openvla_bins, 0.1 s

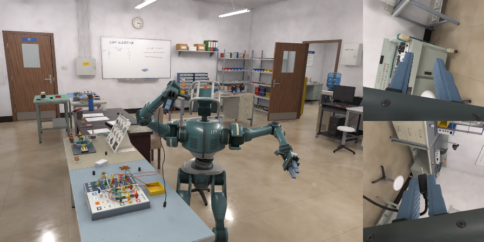R -70 -50 1260, -15 61 -78, 31 -72 -62, 12. L 625 291 1489, -7 56 -83, -20 80 56, 30. Base. Camera 846, 2 -97 -23

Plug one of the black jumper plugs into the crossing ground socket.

137 131 132 131 124 131 0 128 128 128 128 128 128 69 128 128 128
